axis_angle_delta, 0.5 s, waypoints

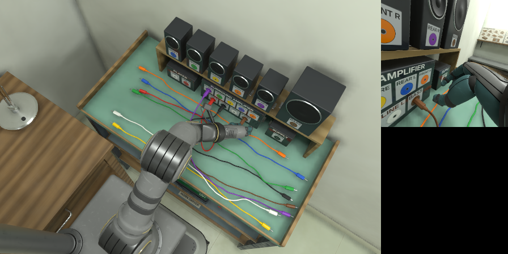R 552 -75 81, 65 -9 -75, 20 -94 28, 13, tips 12 21 105, 13 58 105, 6 36 62. Base. Camera 111 -148 1062, 32 21 -92, 56 -83 0

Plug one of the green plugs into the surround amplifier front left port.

position: -2.9 -8.7 0.1; rotation: -0.64 0.48 0.59 38.0; gripper: 1.3; thumb: 0.0 0.0 0.0; index: 0.0 0.0 0.0; middle: 0.0 0.0 0.0
base: 0.0 0.0 0.0
